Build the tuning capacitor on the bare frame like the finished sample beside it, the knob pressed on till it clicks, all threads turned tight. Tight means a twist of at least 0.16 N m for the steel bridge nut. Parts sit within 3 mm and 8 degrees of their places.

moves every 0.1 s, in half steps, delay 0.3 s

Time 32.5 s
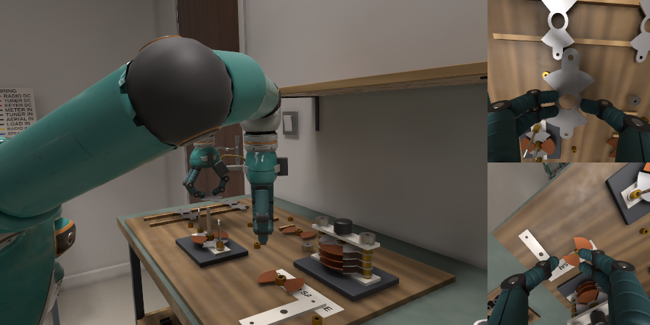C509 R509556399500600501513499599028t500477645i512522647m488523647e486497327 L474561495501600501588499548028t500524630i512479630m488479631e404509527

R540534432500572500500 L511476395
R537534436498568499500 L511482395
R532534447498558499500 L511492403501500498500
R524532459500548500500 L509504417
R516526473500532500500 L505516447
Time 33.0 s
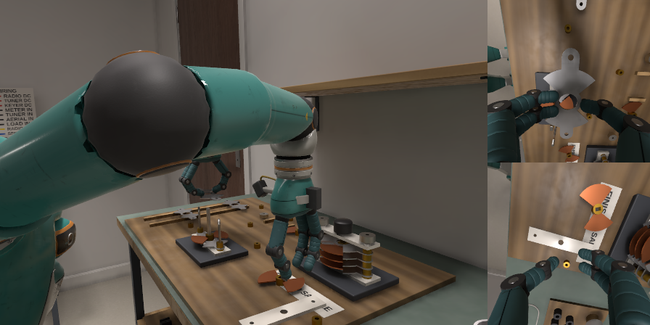C509 R520565380500600501573500568028t500477645i512522647m488523647e482502315 L477553466501600501588498547028t500524630i512479630m488479631e417504515

R510518486500518500500 L503520476498500499500
R504510495498508499500 L500514494
R501504498
R500500500500500500500 L500500500
hold
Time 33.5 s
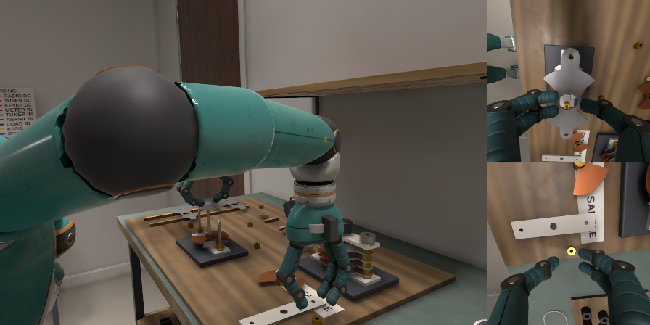C509 R525572372500600500592500540028t500477645i512522647m488523647e480505311 L479556451502600501588497548028t500524630i512479630m488479631e426504505

hold
hold
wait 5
R501520504t500505500i500495500m500495500e503498505 L502512501499500498500
R500540506e506500508 L502524501
R500540506t500505500i500495500m500495500 L501522502499500498500
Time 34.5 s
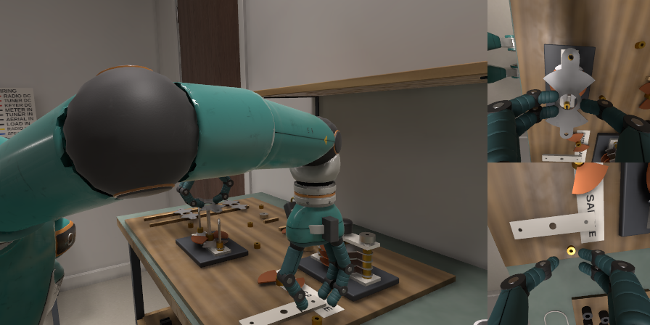C509 R525572372500600500592500540028t500477645i512522647m488523647e480505311 L479556451502600501588497547028t500524630i512479630m488479631e426504505

R499532502t500505500i500495500m500495500 L502514501
R500518500t500505500i500495500m500495500 L500512500t500495497i500502500m500503499
R500508500t500505500i500495500m500495500 L498514499
R500502500t500505500i500495500m500495500 L500524500
Rt500505500i500495500m500495500 L500536500
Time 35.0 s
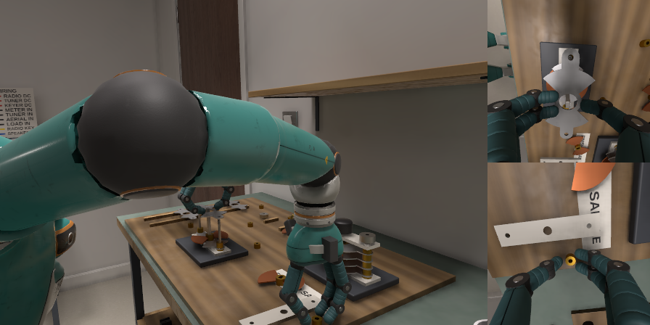C509 R525580373500600500592500540016t500483645i512516647m488517647e482505313 L479560451504600500588496548028t500524630i512479630m488479631e426506506

Rt500505500i500495500m500494500 L500544500e504514501
Rt500500499i500497500m500499500 L500546500
Rt500504498i500497498m500496498 L501536498
Rt500507497i500495498m500494497 L498526499
Rt500510496i500494497m500492497 L500514500
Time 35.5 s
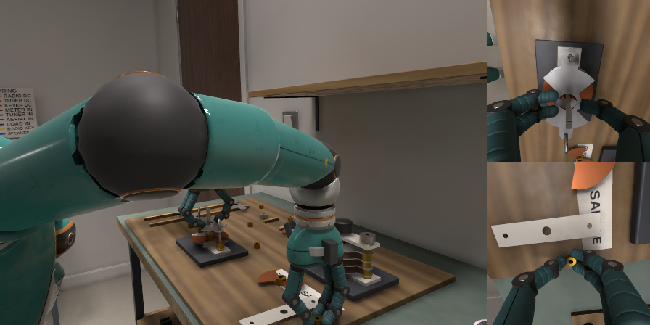C509 R525580373500600500592500540006t500488646i512511647m488512648e482506313 L479569451504600500588496547028t500523629i512479631m488479631e426510507

Rm500493497
hold
hold
R500488500 L500500500t500498499i500502499m500502499
R499474504 Lt500501500i500501500m500501500
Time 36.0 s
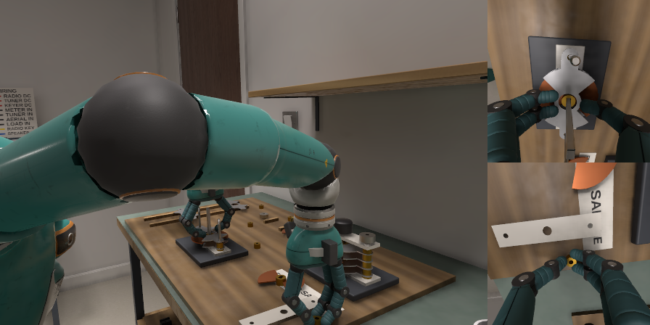C509 R525581373500600500592500540004t500489645i512510646m488511647e482506313 L479574451504600500588496547028t500523629i512479631m488479631e427512507

R488456521 L500492500t500502500i500498500m500498500
R474446540 L500478500t500503500i500497500m500497500
R460444561501500498500 L499454502t500504500i500495500m500495500
R449448577e512472537 L499434504t500503500m500496500
R444454588e517470549 L494420513499500502500t500501500
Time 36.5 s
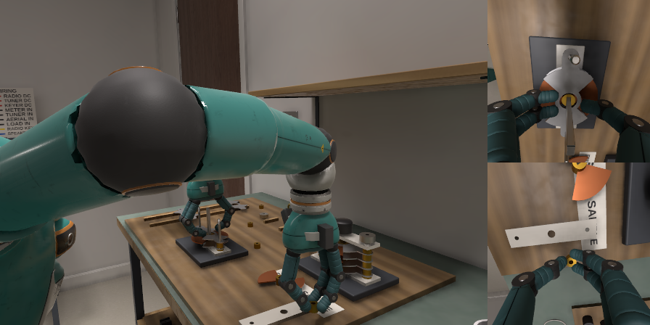C509 R523574376500600500592500540004t500489645i512510646m488511647e481505313 L479573451504600500588496547029t500525629i512478631m488478631e427512507

R444462588e518470555 L490418528499502504500
R443466590 L481438551499504504500
R443468590 L472466569499504504500
R440470593502500499500 L466496584499504504500
R440472593e510470576 L463520587498504506500
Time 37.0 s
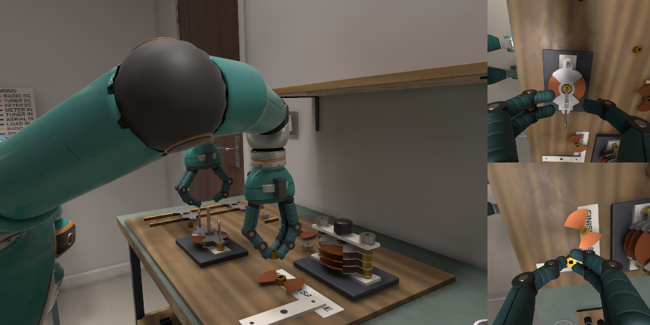C509 R509561397501600500592499540004t500489645i512510646m488511647e485498324 L477554455503600500588498547036t500527629i512474631m488474631e424504508

R441476591e506470583 L463538585498504506500
R443480590e503474586 L464548581500504506500
R447488585e499482583 L467556578500504506500
R452494574e496486574 L471560573498504506500
R467504551501500498500 L474560561498504506500
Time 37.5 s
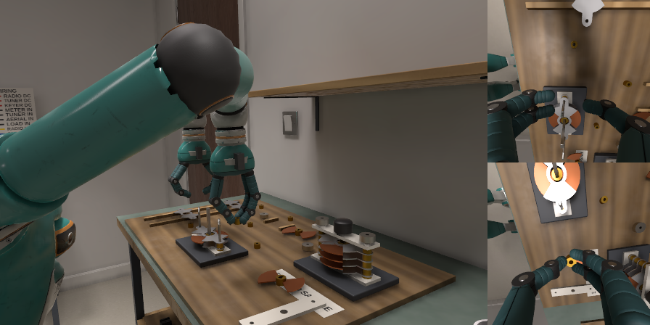C509 R493554422502600500592498540004t500489645i512510646m488511647e488490344 L468557478498600498590502543036t500527629i512474631m488474631e410506522

R481508530 L481552546
R493508510 L488540528499502502500
L494528513
L498514506
hold
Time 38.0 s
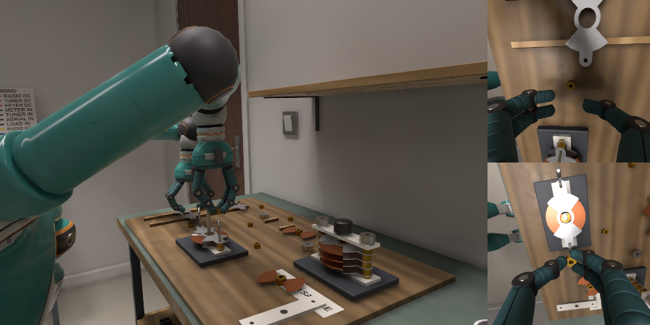C509 R484554437503600501592497540004t500489645i512510646m488511647e488487361 L461572494494600497591507540036t500527629i512474631m488474631e399514531

hold
hold
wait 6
R501500504 L500520500t500494500i500505499m500506499
R500502508 L502538501502502501500
R500510508501500498500 L502540501i500505500e504508499
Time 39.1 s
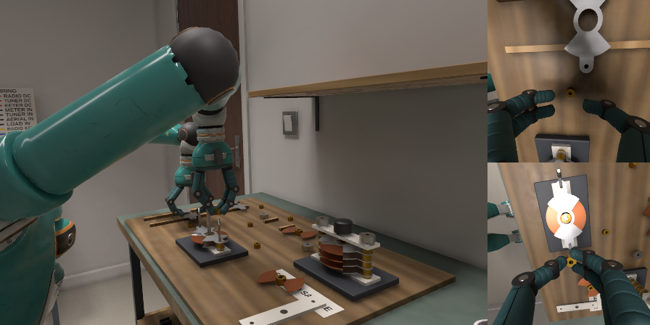C509 R484554437503600501592497540004t500489645i512510646m488511647e488487361 L461575495494600497591507540036t500527629i512474631m488474631e398515532

R499516504 L502532501t500497500i500505500m500505500e502508501
R500518500 L501518498i500505500m500505500e499508502
R501520498 L499510498t500498500i500505500e502508501
R500524500 Lt500497500i500505500m500505500e498500501
R500538500 Lt500497500i500505500m500505500
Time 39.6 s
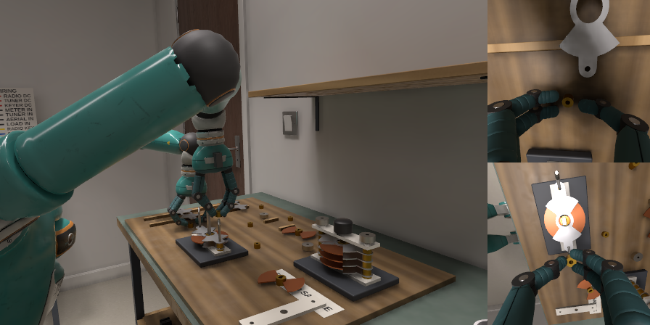C509 R484557438504600501592496540004t500489645i512510646m488511647e488488362 L461583496493600498592507539024t500521629i512480630m488480630e399518532

R500544500 Lt500496500i500505500m500505500
R500544500 Lt500496500i500505500m500505500
R500534500 Lt500496500i500505500m500505500
R500526500e503504505 Lt500496500i500505500m500505500
R500514500 Lt500496500i500505500m500505500
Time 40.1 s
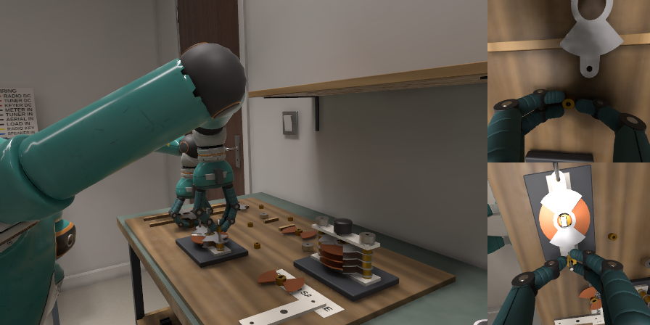C509 R484566438504600501592496540004t500489645i512510646m488511647e490491363 L461583495493600498592507539013t500517630i512487630m488487630e399519532

Lt500500499i500500499m500500499
Lt500498497i500501498m500502498
Lt500496497i500502498m500503498
Lt500495497i500503498m500503498
Lt500495498i500504498m500504498
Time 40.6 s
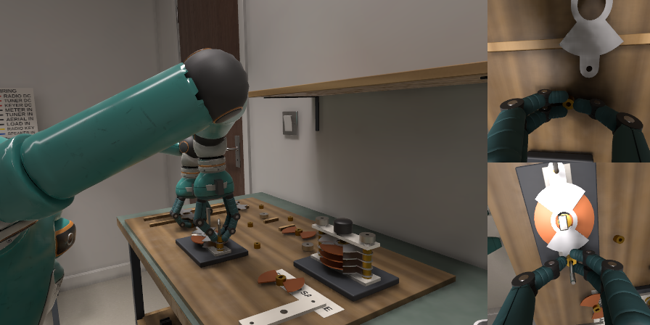C509 R484570438504600501592496540004t500489645i512510646m488511647e491493364 L461583495493600498592507539007t500515630i512491631m488491631e399518532

Rt500506497i500496498m500495498 L500498500
R500502500t500502499i500498499m500498499 L500488500
R500500500t500499500i500501500m500501500 L501474498
R500492500t500498500i500502500m500502500 L506452487i500505498
R500476500500498500500t500497500i500504500m500503500 L510432472
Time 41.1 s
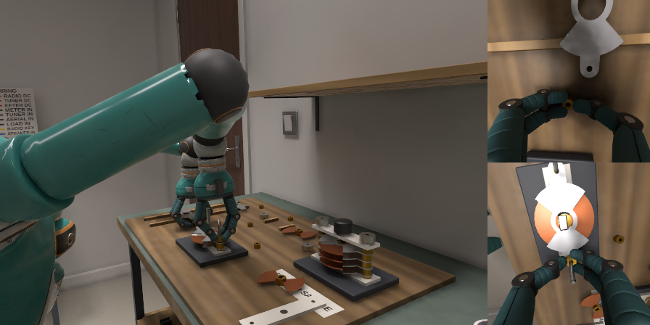C509 R484570438504600501592496540004t500489645i512510646m488512647e491493364 L461583495493600498592507539006t500514629i512491630m488491630e399518532

R503454497500492500500t500496500i500504500m500504500 L516424451
R509436492500486500500t500489500i500511500m500510500 L524428432499500502500
R521428477499474502500m500508500 L527434418
R536436462499462502500 L529442415
R551462446499450502500e500502442 L527456418498498501500
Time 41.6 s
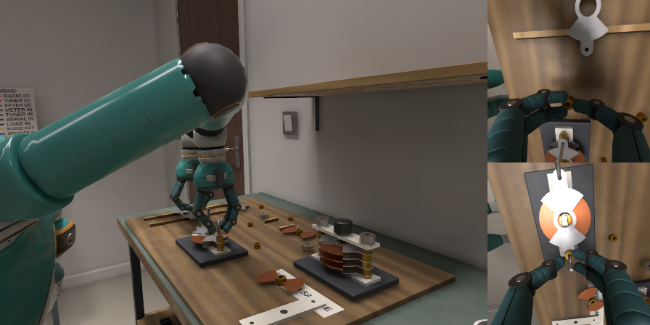C509 R484563437504600501590496543013t500485645i512514646m488516647e490492363 L463567487493600498592507539005t500514629i512491630m488491630e402513529

R562490435498442501500e504514437 L525472426
R567518432498440501500e507528440 L519494449
R565536431498440499500e506534441 L510508472
R562548435498440499500
R556554441498442499500 L501502498
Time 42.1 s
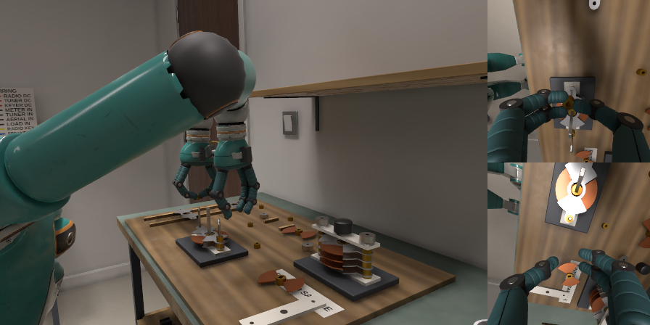C509 R497553424501600501564498577029t500476645i512523646m488523647e490491350 L470555466492600497591509540005t500514629i512491630m488492630e416506517

R550556450498450499500
R538552461498460499500
R524542476498474499500
R512528489498486499500
R503514497500494500500
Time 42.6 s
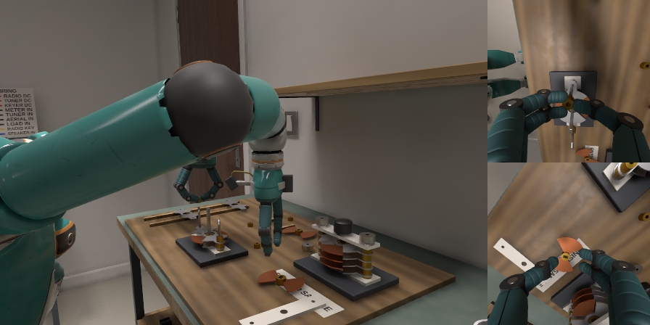C509 R512566408500600500519500598030t500476645i512523646m488523647e491501336 L471557464492600496591508540005t500514629i512491630m488492630e419507514

R500504500
hold
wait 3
R499498502
hold
hold
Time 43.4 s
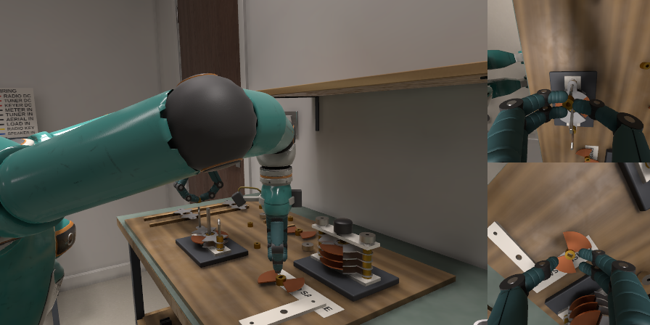C509 R514572406500600500509500600030t500476645i512523646m488523647e492504334 L471557464492600496591509540005t500514629i512491630m488492630e419507514

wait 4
Ri500506501
Ri500507501
Ri500507501
Ri500507501
Ri500507501
Ri500507501
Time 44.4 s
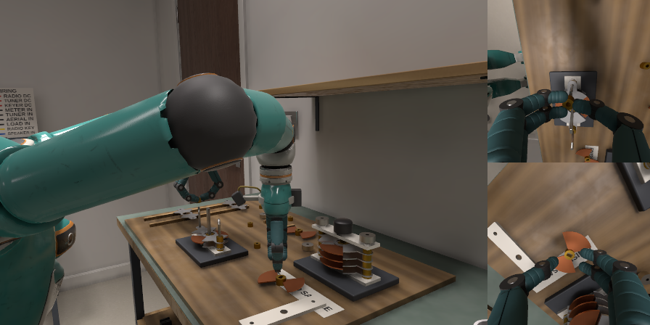C509 R514571406500600500509500600031t500476645i512527647m488523647e492504334 L471557464492600496591509540005t500514629i512491630m488492630e419507515

Ri500507501
Ri500507500
Ri500507500
Ri500507500
Ri500507500
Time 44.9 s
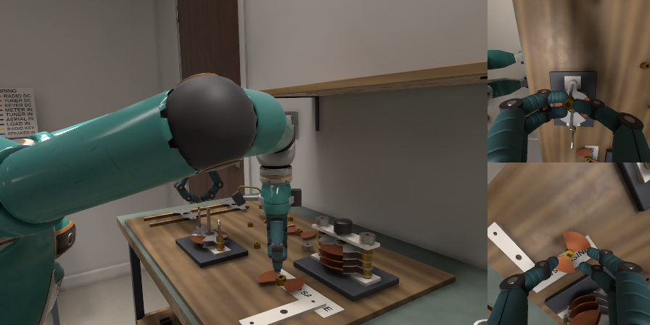C509 R514571406500600500509500600036t500476645i512536649m488523647e492504334 L471557464492600496591509540005t500514629i512491630m488492630e419507514

Ri500507500
R500502500i500507500 L500502500
R499512502500498500500i500507499 L502508501501502502500
R497522503i500507499 L502514501501502504500
R498528501i500506499 L502518501
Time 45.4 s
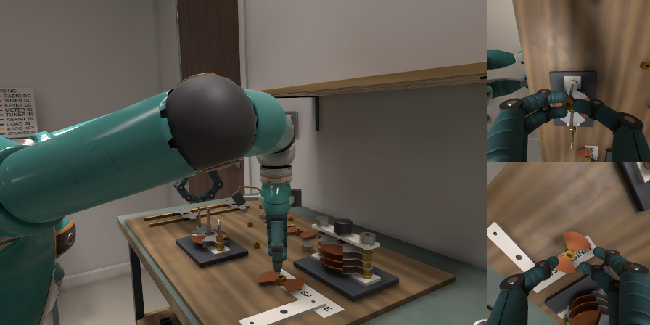C509 R514571406500600500509500600041t500476645i512546649m488523647e492504334 L471557464492600496591509540005t500514629i512491630m488492630e419507514

R500530500i500504500e503504505 L500520500
R500526500i500503500 L500528500
R500520500 L500538500t500496499i500506497
R500514500i500502500 L500544500
R500508500i500502500 L500542500
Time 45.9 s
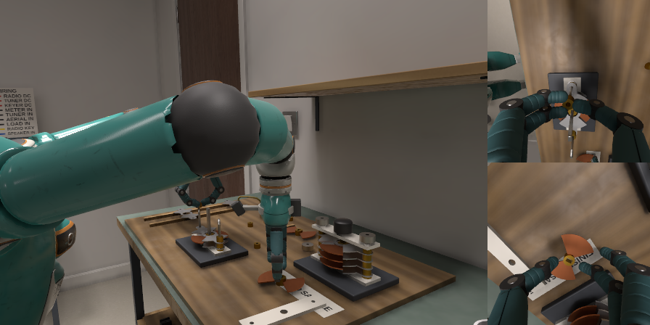C509 R514577407500600500508500600046t500476645i512555648m488523647e493506335 L472560464490599497591510539005t500514629i512491630m488492630e420508514

R500504500i500502500 L500536500
Ri500502500 L501526498e502504499
Ri500502500
Ri500502500 L500502500
Ri500502500 Lt500497499i500505497m500503499
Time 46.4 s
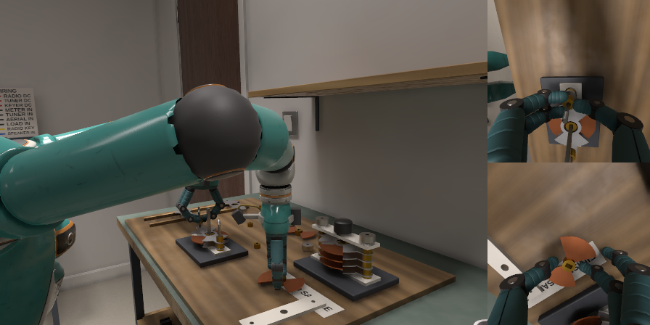C509 R514580407500600500508500600047t500476645i512558648m488523647e493507335 L472571464490599497591510539005t500514630i512491630m488492630e420514515

Ri500502500 Li500504497
Rt500505500i500502500m500497501
Ri500502500m500496500 Lm500502499
Ri500502500
Rt500504500i500502500m500495499
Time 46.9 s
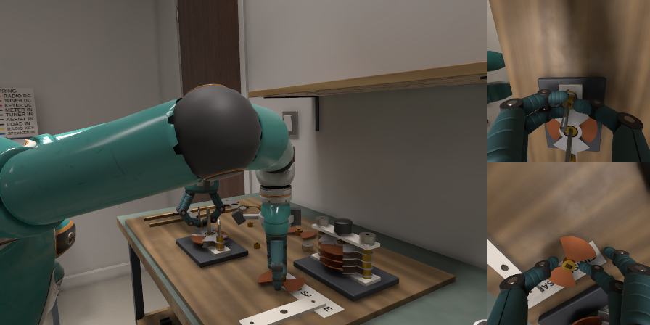C509 R514580407500600500508500600048t500476645i512561648m488523647e493507335 L472573464490599497591510539005t500514630i512491631m488492630e420514515

Ri500502500m500495499
Ri500502500
Ri500502500m500496499
Ri500502500m500496500
Ri500502500
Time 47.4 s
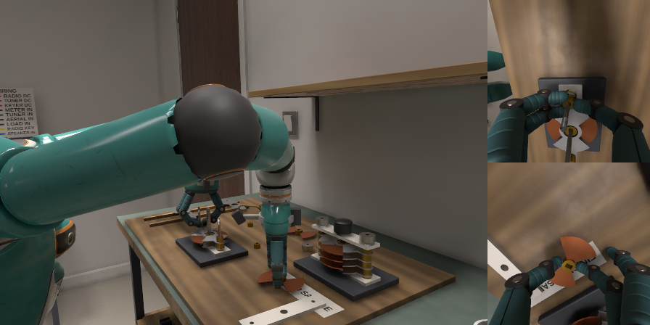C509 R514580407500600500508500600041t500482645i512564648m488517647e493507335 L472573464490599497591510539005t500514630i512491630m488492630e420514515

Ri500502500
Ri500502500
Ri500503500
Rt500502499
R500498500i500503499 Lt500498499i500503498
